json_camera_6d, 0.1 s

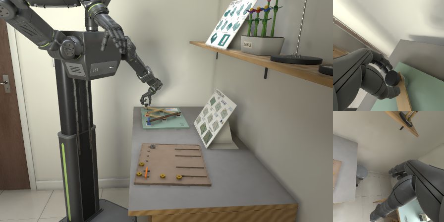R -181 -212 902, -3 95 30, 87 18 -46, 81, tips 13 -10 103, 18 89 104, 3 90 105, -11 90 102, -24 88 86. L -166 -57 2143, -3 95 30, 95 12 -29, 39, tips 13 -14 104, 20 -65 105, 6 -65 105, -8 -34 55, -18 -33 50. Base. Camera 657, 3 -95 -30
{"right": {"position": [-0.181, -0.212, 0.902], "rotation": [0.496, -0.248, 0.832, 0.868, 0.176, -0.464], "gripper": 0.081, "thumb": [0.013, -0.010, 0.103], "index": [0.018, 0.089, 0.104], "middle": [0.003, 0.090, 0.105], "ring": [-0.011, 0.090, 0.102], "little": [-0.024, 0.088, 0.086]}, "left": {"position": [-0.166, -0.057, 2.143], "rotation": [0.317, -0.276, 0.908, 0.948, 0.125, -0.293], "gripper": 0.039, "thumb": [0.013, -0.014, 0.104], "index": [0.020, -0.065, 0.105], "middle": [0.006, -0.065, 0.105], "ring": [-0.008, -0.034, 0.055], "little": [-0.018, -0.033, 0.050]}, "base": [0.000, 0.000, 0.000]}

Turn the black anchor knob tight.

{"right": {"position": [-0.181, -0.212, 0.902], "rotation": [0.496, -0.248, 0.832, 0.868, 0.177, -0.464], "gripper": 0.081, "thumb": [0.013, -0.010, 0.103], "index": [0.018, 0.089, 0.104], "middle": [0.003, 0.090, 0.105], "ring": [-0.011, 0.090, 0.102], "little": [-0.024, 0.088, 0.086]}, "left": {"position": [-0.166, -0.057, 2.143], "rotation": [0.318, -0.273, 0.908, 0.948, 0.124, -0.295], "gripper": 0.037, "thumb": [0.013, -0.016, 0.104], "index": [0.020, -0.063, 0.105], "middle": [0.006, -0.063, 0.105], "ring": [-0.008, -0.034, 0.054], "little": [-0.018, -0.033, 0.050]}, "base": [0.000, 0.000, 0.000]}
